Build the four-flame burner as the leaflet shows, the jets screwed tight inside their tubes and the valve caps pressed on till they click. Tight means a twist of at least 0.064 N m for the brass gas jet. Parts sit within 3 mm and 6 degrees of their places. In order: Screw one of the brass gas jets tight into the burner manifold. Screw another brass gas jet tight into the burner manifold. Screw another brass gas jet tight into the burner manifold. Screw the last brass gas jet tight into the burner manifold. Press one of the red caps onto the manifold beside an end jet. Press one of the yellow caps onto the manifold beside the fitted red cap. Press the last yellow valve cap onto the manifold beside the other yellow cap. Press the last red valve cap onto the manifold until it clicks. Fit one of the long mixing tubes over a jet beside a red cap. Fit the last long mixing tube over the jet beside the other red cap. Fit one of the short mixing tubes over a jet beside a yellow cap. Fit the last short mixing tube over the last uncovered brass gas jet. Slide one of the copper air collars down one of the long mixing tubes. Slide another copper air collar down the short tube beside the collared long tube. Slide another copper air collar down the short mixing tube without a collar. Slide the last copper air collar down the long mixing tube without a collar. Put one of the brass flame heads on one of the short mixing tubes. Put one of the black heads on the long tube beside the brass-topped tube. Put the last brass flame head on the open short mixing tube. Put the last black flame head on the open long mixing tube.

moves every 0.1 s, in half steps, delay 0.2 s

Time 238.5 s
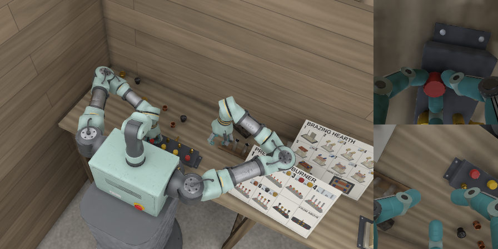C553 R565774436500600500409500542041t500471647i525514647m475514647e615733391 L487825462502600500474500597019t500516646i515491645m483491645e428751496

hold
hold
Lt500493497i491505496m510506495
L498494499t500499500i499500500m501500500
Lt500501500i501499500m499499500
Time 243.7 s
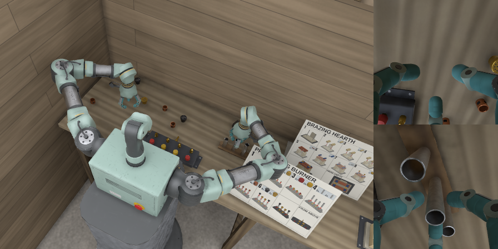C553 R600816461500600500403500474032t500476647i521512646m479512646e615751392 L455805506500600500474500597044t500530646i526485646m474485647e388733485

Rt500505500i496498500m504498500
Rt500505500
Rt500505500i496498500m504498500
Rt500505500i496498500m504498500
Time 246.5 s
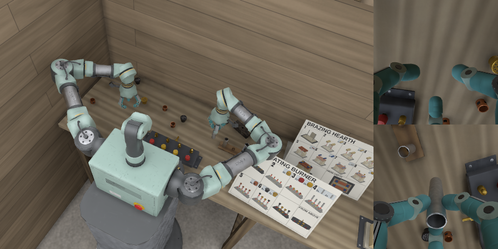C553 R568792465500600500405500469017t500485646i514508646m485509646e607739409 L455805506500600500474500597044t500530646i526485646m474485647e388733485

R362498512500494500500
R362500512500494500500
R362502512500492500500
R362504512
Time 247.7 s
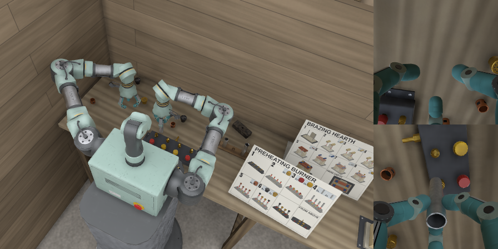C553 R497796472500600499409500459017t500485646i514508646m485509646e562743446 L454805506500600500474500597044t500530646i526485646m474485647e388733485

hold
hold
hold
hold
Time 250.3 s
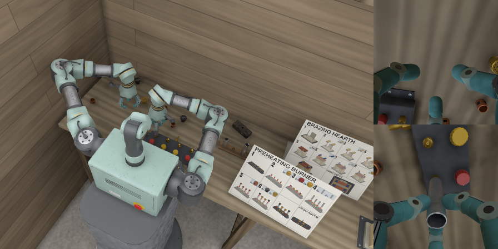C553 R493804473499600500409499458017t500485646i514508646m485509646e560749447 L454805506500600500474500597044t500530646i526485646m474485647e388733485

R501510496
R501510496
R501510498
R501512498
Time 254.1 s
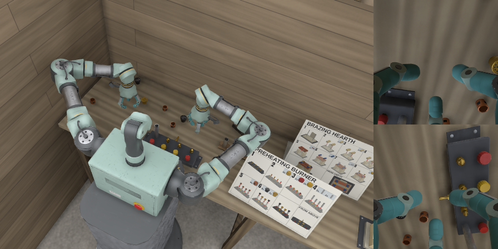C553 R544791465499600501409499458037t500473646i523513646m477513647e600738418 L454805506500600500474500597044t500530646i526485646m474485647e388733485

R643510477
R641512477
R641516477
R639522478499500498500
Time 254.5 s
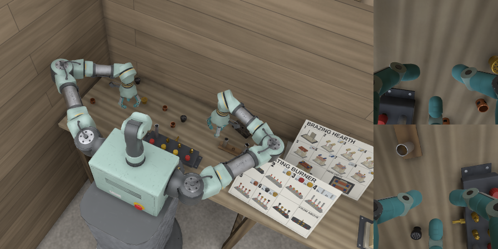C553 R571793462499600501409499458037t500473646i523513646m477513647e611738402 L455805506500600500474500597044t500530646i526485646m474485647e388733485

R639526478
R631536478
R619542479
R589546483
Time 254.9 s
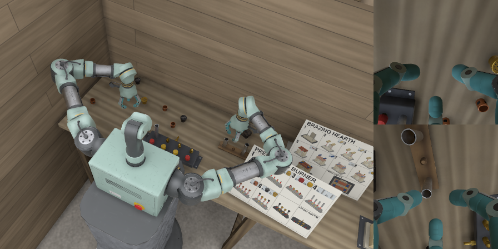C553 R592796459499600500409499458037t500473646i523513646m477513647e616739390 L455805506500600500474500597044t500530646i526485646m474485647e388733485

R557542490501500498500
R528530494
R510514497
hold
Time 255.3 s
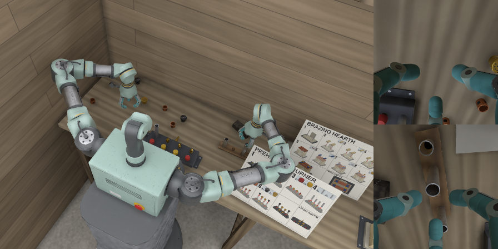C553 R612804456499600500409499457037t500473646i523513646m477513647e618742385 L455805506500600500474500597044t500530646i526485646m474485647e388733485

hold
hold
hold
hold
R496498499
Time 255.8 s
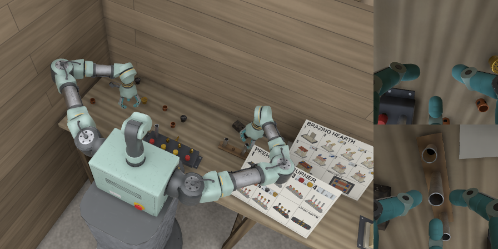C553 R613806455500600501409500457037t500473646i523513646m477513647e618743384 L455805506500600500474500597044t500530646i526485646m474485647e388733485

hold
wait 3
R499508498t500501500i498499500m502499500
R498522499t500505499i493496498m507496498
R498538499t500501500i498499500m502499500
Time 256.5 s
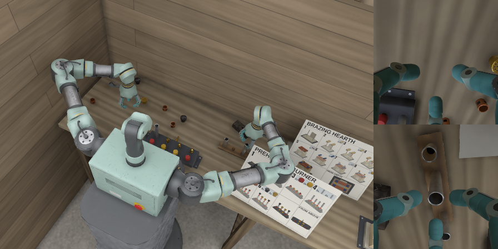C553 R613806456500600501409500457037t500473646i523513646m477513647e618744384 L455805506500600500474500597044t500530646i526485646m474485647e388733485

R498546499t500505499i494497498m506496498
R499544498t500500501i502501501m498501501
R499536498500500500500
R499520498
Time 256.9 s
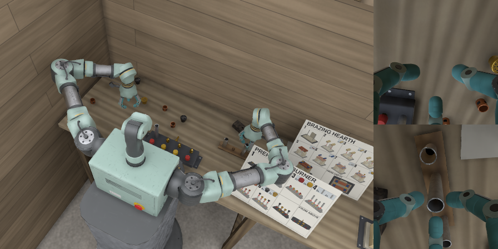C553 R612812456500600500409500458029t500476646i519511646m482511646e618746385 L455805506500600500474500597044t500530646i526485646m474485647e388733485

Rt500499500
hold
Rt500505500i496498500m504498500
hold
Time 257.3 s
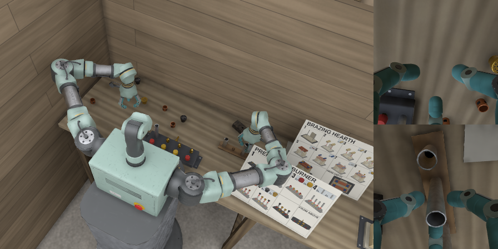C553 R613816456500600500409500457031t500476647i521512646m480512647e618749385 L455805506500600500474500597044t500530646i526485646m474485647e388733485

Rt500505500i496498500m504497500
Rt500505500i496498500m504497500
Rt500505500i496498500m504497500
Rt500503500i496497500m505498500
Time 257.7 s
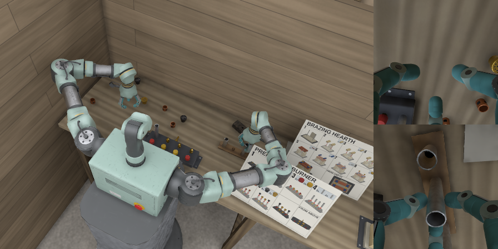C553 R613816456500600500409500457023t500481647i517510647m483510647e618749385 L455805506500600500474500597044t500530646i526485646m474485647e388733485

Rt500503498i496498498m504498498
Rt500507496i491495495m509495495
Rt500511494i487492492m514492492
Rt500511495i486492492m514492492
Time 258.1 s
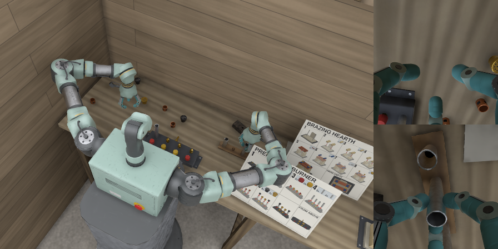C553 R613816456500600500409500458019t500483647i516509647m485508648e618749385 L455805506500600500474500597044t500530646i526485646m474485647e388733485

hold
Ri487493493
hold
hold
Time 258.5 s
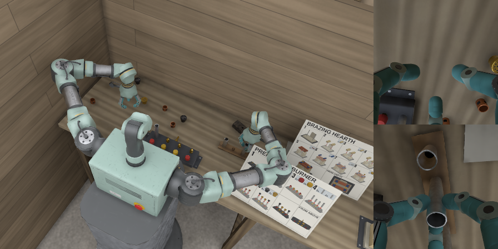C553 R613817456500600500409500458017t500484646i515508646m486508647e618749385 L455805506500600500474500597044t500530646i526485646m474485647e388733485

R499480498
R499460498
R499434498
R495418497
R478422496
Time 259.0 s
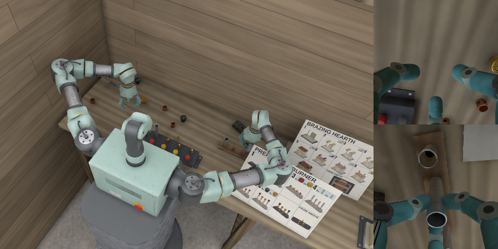C553 R613813456500600500409500458017t500484646i515508646m486508647e618748385 L455805506500600500474500597044t500530646i526485646m474485647e388733485

R457434493
R423452492
R398462491
R377470491
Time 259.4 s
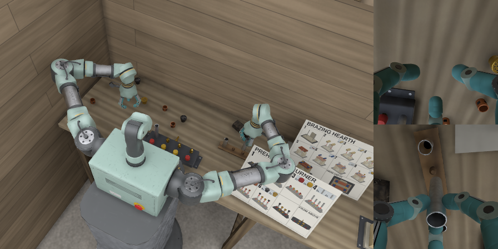C553 R609801455500600501409500458017t500484646i515508646m486508647e618742384 L455805506500600500474500597044t500530646i526485646m474485647e388733485

R370474489
R368478489
R368482489
R368488489
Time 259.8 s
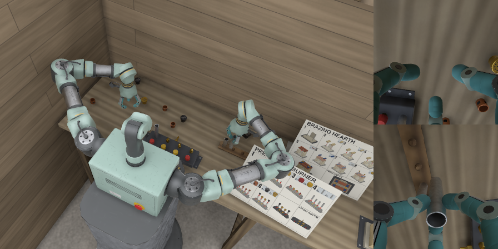C553 R592797454500600501409501457017t500484646i515508646m486508646e617740388 L455805506500600500474500597044t500530646i526485646m474485647e388733485

R368490487
R368494487
R370496487
R374504488
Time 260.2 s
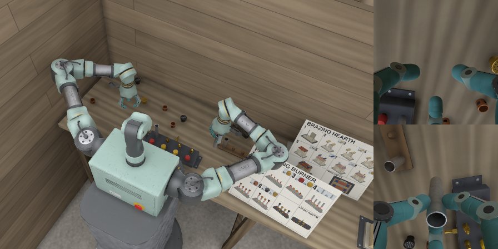C553 R567795452500600501409501458017t500484646i515508646m486508646e613740397 L455805506500600500474500597044t500530646i526485646m474485647e388733485

R385510489
R410518492
R440522494m513491492
R469516494
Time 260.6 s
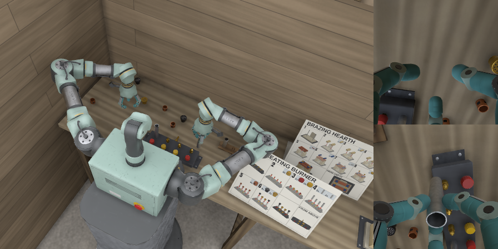C553 R546796451500600500409501457017t500484646i515508646m486508646e606742411 L454805506500600500474500597044t500530646i526485646m474485647e388733485

hold
hold
hold
hold
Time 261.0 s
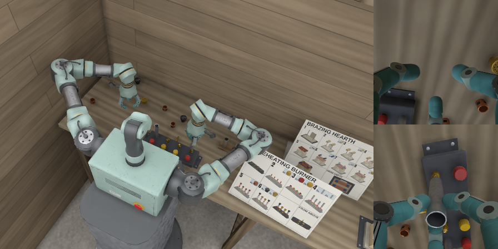C553 R540799450500600500409500458017t500484646i515508646m486508646e602745416 L454805506500600500474500597044t500530646i526485646m474485647e388733485

hold
hold
R501498498
R503498497
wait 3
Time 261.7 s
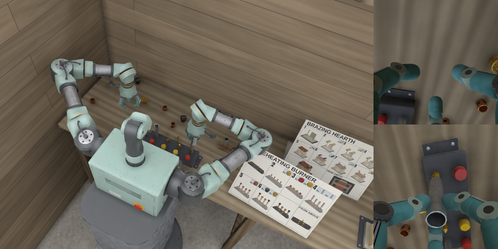C553 R541799450500600500409500458017t500484646i515508646m486508646e602745416 L454805506500600500474500597044t500530646i526485646m474485647e388733485

hold
R499502498
R499506498
R499510498
R501512498
R501512498
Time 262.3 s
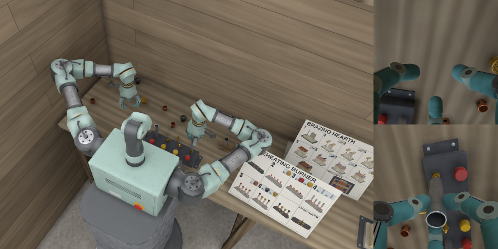C553 R541799450500600500409500458017t500484646i515508646m486508646e602746416 L454805506500600500474500597044t500530646i526485646m474485647e388733485

R501512496
R501512496
R499512496
R499510498
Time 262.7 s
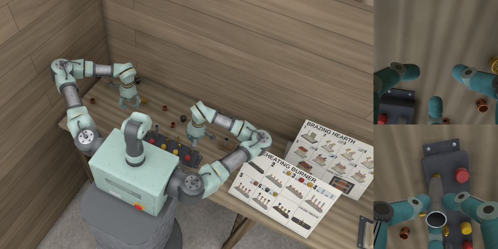C553 R541802451500600500409500457017t500484646i515508646m486508646e602747416 L454805506500600500474500597044t500530646i526485646m474485647e388733485

R499510498
R501510498
R501512498
R501512498
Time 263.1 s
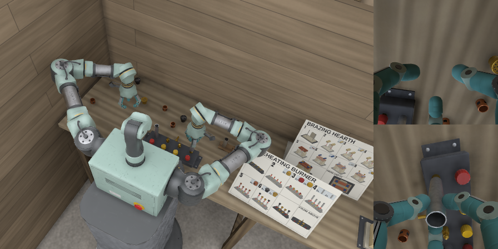C553 R541804451500600500409500457017t500484646i515508646m486508646e602749416 L454805506500600500474500597044t500530646i526485646m474485647e388733485

R499512496
R499512496
R499510496
R501510498
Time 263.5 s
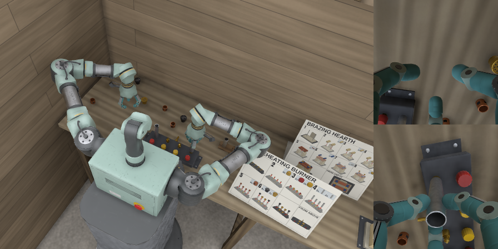C553 R541807451500600500409500458017t500484646i515508646m486508646e602750416 L454805506500600500474500597044t500530646i526485646m474485647e388733485

R501510498
R501510498
R501508498
hold
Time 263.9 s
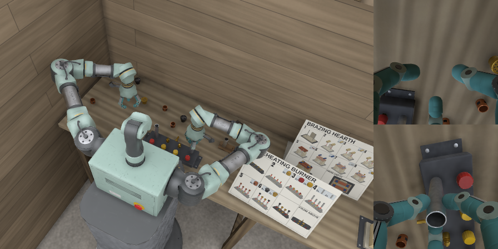C553 R541809451500600500409500457017t500484646i515508646m486508646e602752416 L454805506500600500474500597044t500530646i526485646m474485647e388733485

hold
Rt500508497i490494495m510494495
Rt500503499i497498499m503498499
Rt500499500i501500500m499500500
Rt500498500i502501500m498501500
Rt500497500i503502500m498501500
